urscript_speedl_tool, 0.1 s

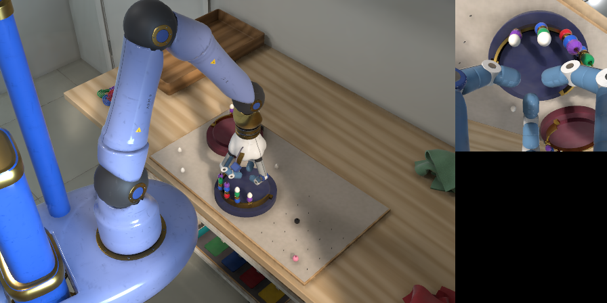R 38 1033 1017, 0 100 0, -66 0 75, 25, tips 0 -20 132, 18 10 132, -18 10 133. Base. Camera 1141, -1 68 73, 100 1 0

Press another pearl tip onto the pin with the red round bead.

speedl(in_tool([-0.221, 0.060, 0.087, 0.01, 0.03, 0.30]), a=5)
rq_move(210)
set_thumb([0.000, 0.000, 0.000])
set_index([0.000, 0.000, 0.000])
set_middle([0.000, 0.000, 0.000])
set_base([0.000, 0.000, 0.00])
